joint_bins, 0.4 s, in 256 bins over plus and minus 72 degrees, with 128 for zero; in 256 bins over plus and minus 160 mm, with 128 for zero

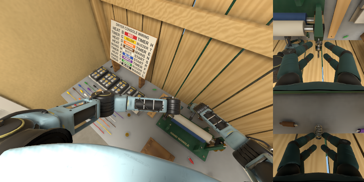R joints 32 33 -62 54 18 -39 -19, 556 -355 852, 48 -23 -85, 43 90 0, 17, tips 19 -16 131, 19 18 131, -19 14 130, -19 -13 130. L joints 47 -2 -85 77 19 -68 -30, 456 -145 1005, 48 -22 -85, 43 90 0, 29, tips 18 23 131, 19 -23 131, -19 -22 131, -19 22 131. Torso joints 930. Base. Camera 121 16 1618, 53 13 -84, 24 -97 0

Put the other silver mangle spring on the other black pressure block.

128 146 131 170 134 105 125 5 128 128 128 128 128 128 128 128 128 128 128 128 130 154 134 170 133 110 129 67 128 128 128 128 128 128 128 127 128 128 128 128 128 128 128 128
